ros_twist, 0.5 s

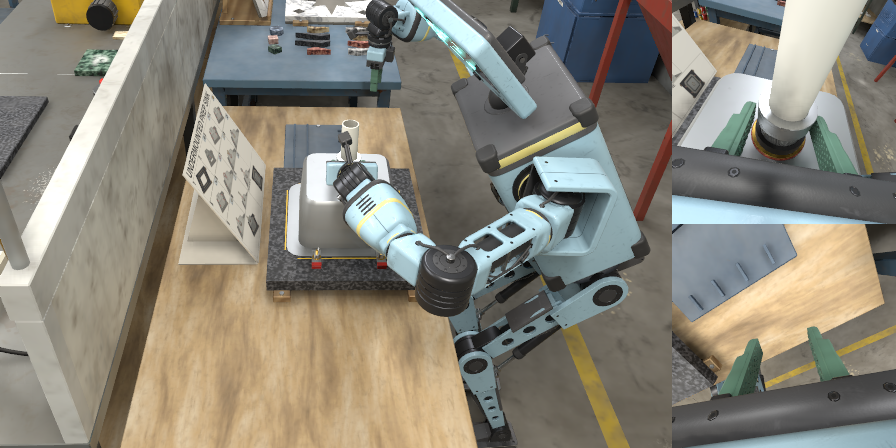R 369 -482 189, 1 -1 -100, -28 -96 0, 50. L 477 -1 220, 0 -92 -40, -100 0 -1, 60. Base. Camera 580 1259 1076, -5 -77 -63, -100 4 3

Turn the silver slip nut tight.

right_twist: {linear: {x: 0.000, y: 0.000, z: 0.000}, angular: {x: 0.00, y: 0.00, z: 0.00}}
right_gripper: {position: 0.050}
left_twist: {linear: {x: 0.004, y: -0.067, z: 0.000}, angular: {x: 0.00, y: 0.00, z: 0.00}}
left_gripper: {position: 0.060}
cmd_vel: {linear: {x: 0.001, y: 0.000}, angular: {z: 0.000}}
